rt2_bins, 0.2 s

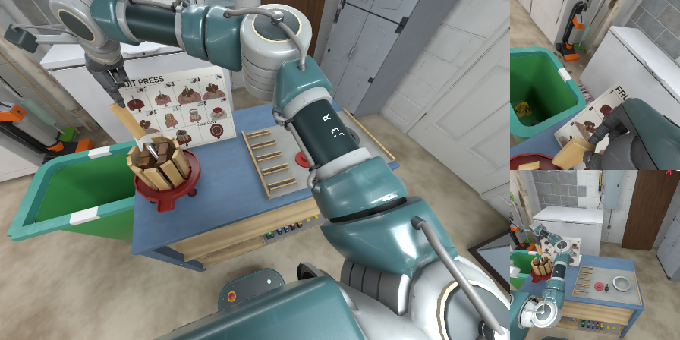R 645 201 311, -6 8 -100, 88 48 -1, 0, tips 15 37 124, 16 58 125, 6 45 63, -10 43 56, -22 42 51. Base. Head -18 55. Camera 123 -22 590, 54 -18 -82, -32 -95 0

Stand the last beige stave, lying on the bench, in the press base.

0 128 129 92 128 128 128 255 128 128 128 128 128 128 128 128 128 128 128 128 128 128 128 128 128 128 128 128
